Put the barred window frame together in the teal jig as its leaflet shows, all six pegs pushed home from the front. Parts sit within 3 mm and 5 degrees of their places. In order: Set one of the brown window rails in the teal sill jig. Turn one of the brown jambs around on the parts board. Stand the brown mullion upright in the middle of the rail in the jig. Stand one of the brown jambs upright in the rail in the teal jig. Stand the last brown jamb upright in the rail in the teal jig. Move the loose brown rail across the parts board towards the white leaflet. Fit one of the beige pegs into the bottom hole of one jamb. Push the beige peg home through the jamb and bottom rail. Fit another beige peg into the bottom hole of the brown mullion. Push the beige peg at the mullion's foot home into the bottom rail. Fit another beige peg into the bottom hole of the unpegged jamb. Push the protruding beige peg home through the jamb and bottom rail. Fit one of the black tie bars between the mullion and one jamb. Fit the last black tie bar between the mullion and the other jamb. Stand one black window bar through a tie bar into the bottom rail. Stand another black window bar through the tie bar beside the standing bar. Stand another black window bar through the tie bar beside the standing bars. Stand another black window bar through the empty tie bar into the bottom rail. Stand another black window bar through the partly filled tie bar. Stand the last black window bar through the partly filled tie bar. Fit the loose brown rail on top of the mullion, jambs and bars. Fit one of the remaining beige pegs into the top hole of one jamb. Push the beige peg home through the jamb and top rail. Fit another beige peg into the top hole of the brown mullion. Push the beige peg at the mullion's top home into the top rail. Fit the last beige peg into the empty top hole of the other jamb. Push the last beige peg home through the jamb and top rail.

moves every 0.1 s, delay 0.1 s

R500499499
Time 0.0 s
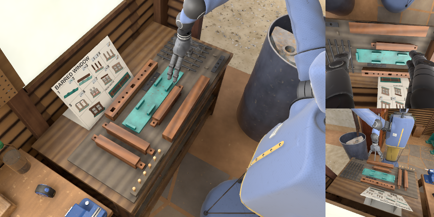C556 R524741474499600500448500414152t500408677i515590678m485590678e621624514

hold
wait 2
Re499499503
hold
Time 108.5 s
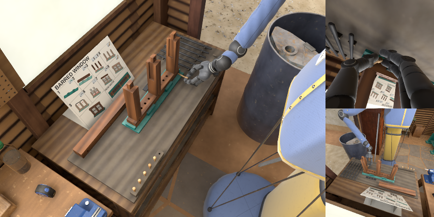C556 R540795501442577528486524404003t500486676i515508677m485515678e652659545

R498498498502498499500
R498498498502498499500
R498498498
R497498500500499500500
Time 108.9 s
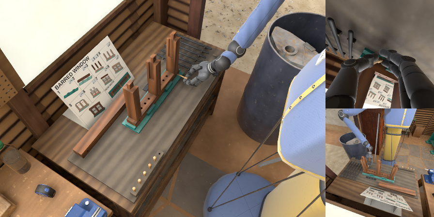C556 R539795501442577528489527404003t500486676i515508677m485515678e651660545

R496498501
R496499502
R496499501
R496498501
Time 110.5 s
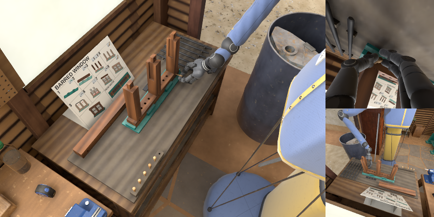C556 R531795505442577528490527404003t500486676i515508677m485515678e648659545

R497499500
R499499500
Re497498501
hold
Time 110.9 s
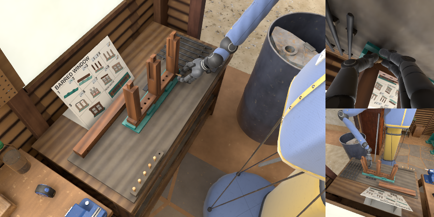C556 R530795506442577528490527404003t500486676i515508677m485515678e647660545

hold
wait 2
Rt500502499
Rt500501500m500499500
Rt500499500i500501500m500501500
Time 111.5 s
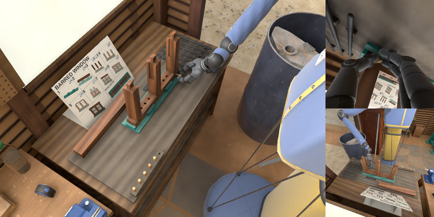C556 R530795506442577528490527404003t500485677i515508677m485515678e646659545

Rt500498500i500503500m500502500
Rt500496500i500504500m500503500
Rt500495500i500505500m500504500
Rt500495500i500509501m500504500
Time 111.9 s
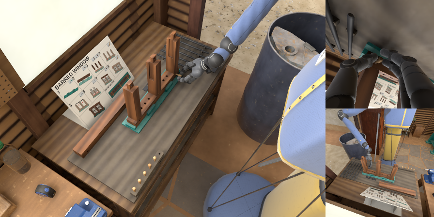C556 R530795506442577528490527404009t500482677i515511677m485517679e646659545

Rt500497500i500508501m500502500
hold
Ri500503500
R501498498
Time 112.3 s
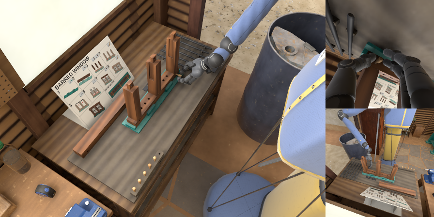C556 R530795506442577528490527404019t500479677i515519678m485520679e646659545

R506499495
R511499491
R511499486
R506499481
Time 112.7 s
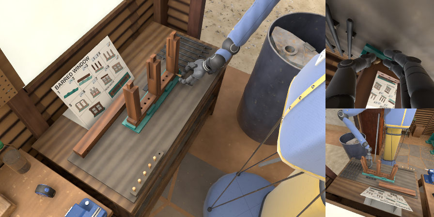C556 R533795503442577527490527404019t500479677i515520678m485520679e648659545

R500499482
R497498486
R497498492
hold
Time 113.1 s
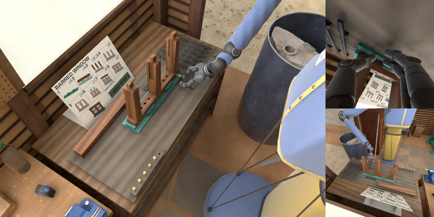C556 R533795497442577528490527404019t500479677i515520678m485520679e646662544

hold
hold
R499498500
R497498501
R496499501
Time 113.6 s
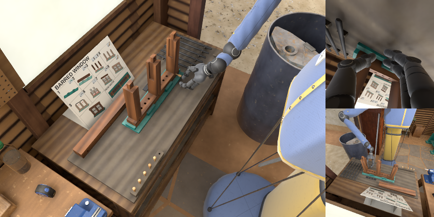C556 R533795497442577528490527404019t500479677i515520678m485520679e646662544

R496499502
R496498502
R496498502
R496499502
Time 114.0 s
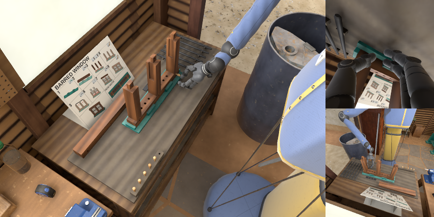C556 R531795498442577527490527404019t500479677i515520678m485520679e645662544

R495499502
R496498502
R497498501
hold
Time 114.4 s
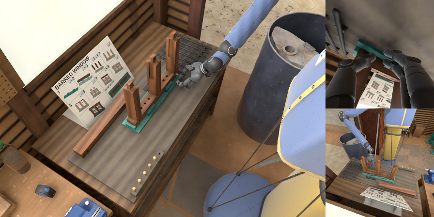C556 R529795499442577527490527404019t500479677i515520678m485520679e644662544

R499498500e497497501
R498498501
R500499499
hold
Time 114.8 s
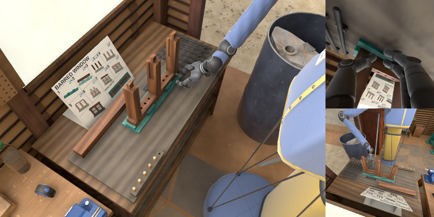C556 R528795500442577528490527404017t500480676i515520678m485520679e643661544

Rt500497500
R501498499t500498500
Rt500498501
Rt500498501
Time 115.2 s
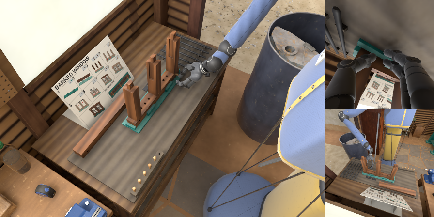C556 R528795500442577528490527404019t500479676i515520678m485520679e643662544

hold
Rt500498501
R501499498
R502499497
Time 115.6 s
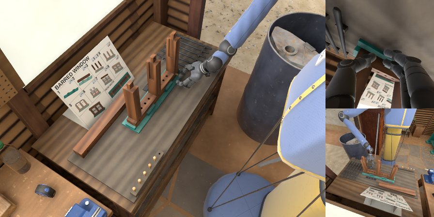C556 R528795500442577527490527404019t500479676i515520678m485520679e643661544

R507498494
R512498489499500500500t500501499
R510496478494503500500
R503493465487506500500
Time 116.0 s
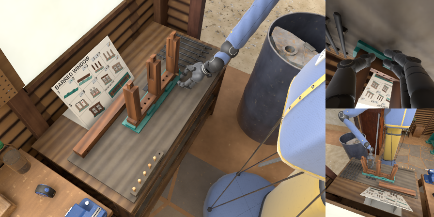C556 R531795497442577527490526404020t500477677i515520678m485520679e645662544

R493490455480509499500
R485488451475511497500e486501499
R482487449474512495500e479502498
R481487449474512494500e477504497
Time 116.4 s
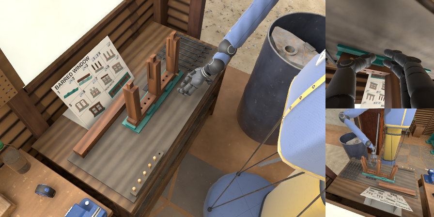C556 R529792479446583512478499403019t500478676i515520678m485520679e642663543

R481487448474513493500e475507495
R481487448474513492500e474508494
R481487448474513492500e473509492
R481487447475513491500e473510491
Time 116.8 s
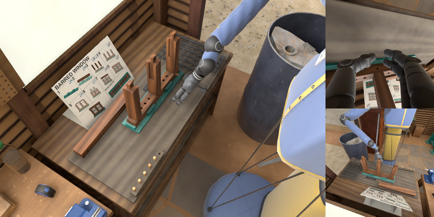C556 R521787457453588489458467416019t500478676i515520678m485520679e632667541

R481487448475512489500e472512489
R480488448476512488500e473514488
R480488448476512487500e474516486
R480488448477512487500e475517484
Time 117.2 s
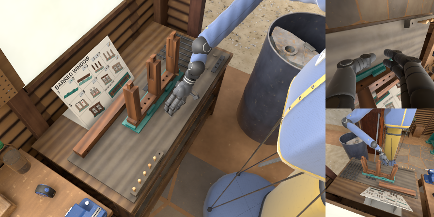C556 R513782434461585465437448442019t500478676i515520678m485520679e619673536

R481488449477512486500e476518483
R482489448477511485500e476520481
R481489448478510484500
R482489449480510484500
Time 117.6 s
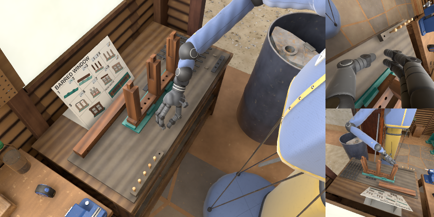C556 R504778411470577443418449474019t500478676i515520678m485520679e608681528

R483496453484508486500
R487505459488505490500e481521476
R491508469493503495500
R495509480
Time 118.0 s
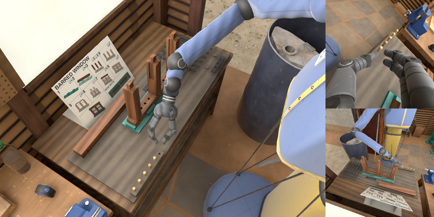C556 R497776390478566428407464496019t500478676i515520678m485520679e598691517

R498506490
hold
R500499499500500500500
hold
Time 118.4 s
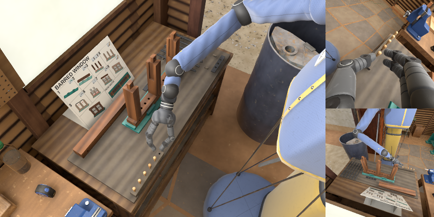C556 R495779385478565427406465497019t500478676i515520678m485520679e596694513

hold
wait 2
R499504493
R497510487
R495514482
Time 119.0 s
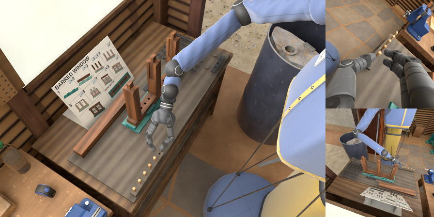C556 R495780384478564427406465497019t500478676i515520678m485520679e595695512

R494514481
R496512483
R498509488
R499504494
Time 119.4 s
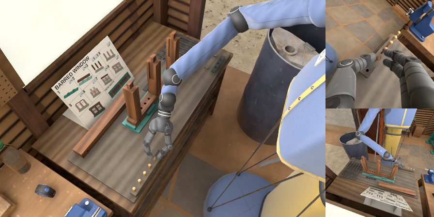C556 R493786377478564427406465497019t500478676i515520678m485520679e592699506

R500501498
hold
hold
Rt500503500i500496500m500495499
